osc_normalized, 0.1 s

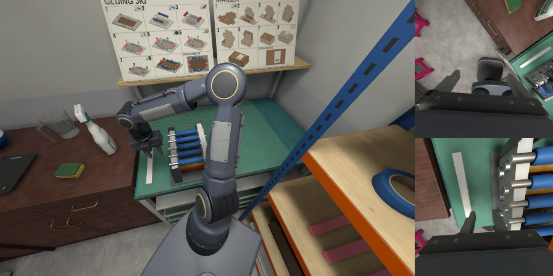R 391 -239 131, -5 -4 -100, -71 -70 6, 38. L 458 146 391, 0 0 -100, 0 -100 0, 110. Base. Head -58 49. Camera 14 -67 638, 35 -56 -75, -85 -53 0

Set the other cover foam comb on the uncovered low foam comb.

[0.064, 0.044, -0.112, 0.016, -0.010, 0.002, 0.31, 0.000, 0.000, 0.000, 0.000, 0.000, 0.000, -1.00, 0.000, 0.000, 0.000, 0.000, 0.000]
